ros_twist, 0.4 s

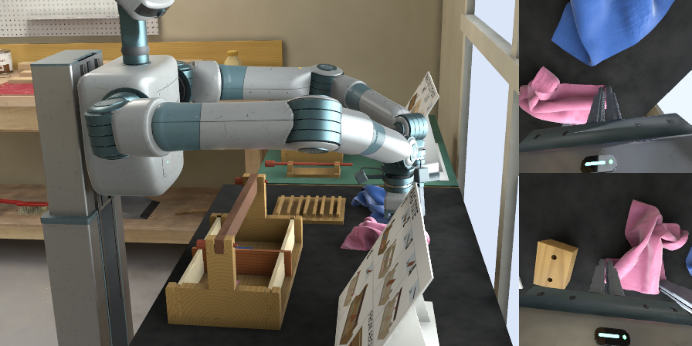R 664 -43 833, 1 4 -100, 13 99 4, 5. L 721 111 835, 9 -20 -98, 84 55 -3, 5. Base. Camera 597 -1639 1559, -15 94 -31, 99 15 -3

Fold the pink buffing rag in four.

right_twist: {linear: {x: 0.002, y: 0.019, z: 0.000}, angular: {x: 0.00, y: 0.00, z: 0.00}}
right_gripper: {position: 0.001}
left_twist: {linear: {x: -0.015, y: -0.011, z: 0.001}, angular: {x: 0.00, y: 0.00, z: 0.00}}
left_gripper: {position: 0.000}
cmd_vel: {linear: {x: 0.000, y: 0.000}, angular: {z: 0.000}}
